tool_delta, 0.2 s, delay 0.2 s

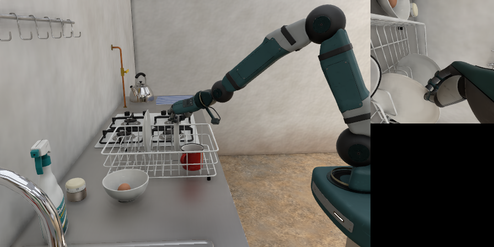R -31 326 1078, -20 67 71, -98 -16 -12, 0, tips 16 44 124, 24 59 124, 5 58 124. Camera 1435, 0 30 95, 100 2 0

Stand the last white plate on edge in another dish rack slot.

R499498501500500500524t499483500i500512501m501510501
